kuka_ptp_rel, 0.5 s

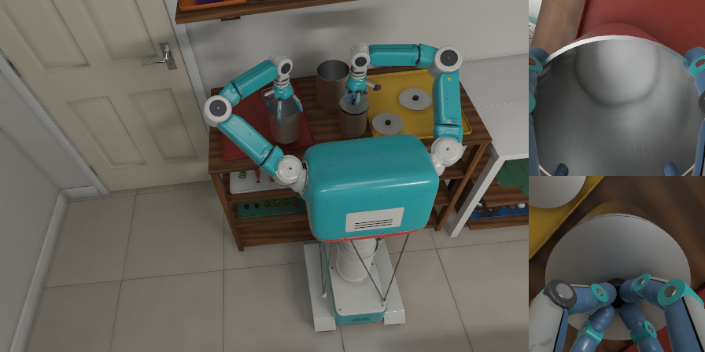R joints 125 41 -78 95 121 -92 -8, 406 -35 169, 1 1 -100, 0 100 1, 9, tips 0 -10 121, 12 0 121, 0 12 122, -12 0 122. L joints 129 78 -90 112 124 -95 -50, 397 253 181, -1 0 -100, 34 94 0, 124, tips 0 68 124, 69 0 124, 0 -69 123, -68 0 124. Torso joints 251. Base. Camera -740 289 1267, 60 5 -80, -6 -99 -11

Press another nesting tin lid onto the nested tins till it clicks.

R: PTP_REL {A1 0.56, A2 -0.57, A3 -2.33, A4 2.42, A5 -1.87, A6 1.98, A7 1.57}
R: GRIP(0.0)
L: GRIP(109.3)
